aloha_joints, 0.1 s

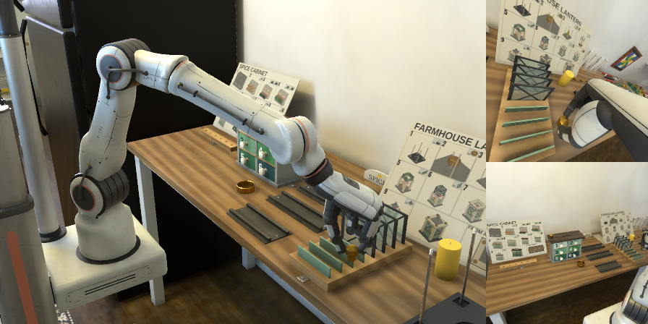R joints 58 15 97 13 39 -48, 460 -512 102, 1 -1 -100, 80 -59 1, 12, tips 21 43 176, 22 89 177, 9 64 89, -14 60 80, -31 60 72. Torso joints 363. Base. Camera -218 -1162 694, 48 78 -39, 85 -53 -2
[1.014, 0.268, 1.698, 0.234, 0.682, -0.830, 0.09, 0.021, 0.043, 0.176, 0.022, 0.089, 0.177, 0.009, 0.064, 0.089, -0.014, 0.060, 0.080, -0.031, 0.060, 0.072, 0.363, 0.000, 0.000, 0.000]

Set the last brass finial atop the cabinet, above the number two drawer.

[0.939, 0.190, 1.754, 0.179, 0.705, -0.753, 0.00, 0.022, 0.058, 0.172, 0.024, 0.075, 0.173, 0.009, 0.064, 0.089, -0.015, 0.061, 0.079, -0.030, 0.059, 0.073, 0.363, 0.000, 0.000, 0.000]
